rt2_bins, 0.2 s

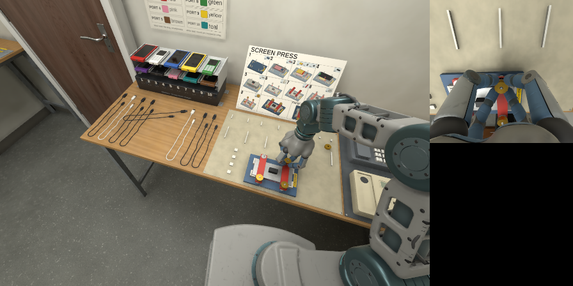R 439 -60 56, 0 0 -100, -84 -54 0, 20, tips 0 -20 157, 19 0 158, 0 20 158, -20 0 157. Base. Camera 13 173 691, 59 8 -80, 13 -99 0

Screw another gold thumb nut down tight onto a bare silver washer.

0 128 128 128 128 128 122 216 128 122 130 136 128 131 128 136 131 120 128 131 128 128 128
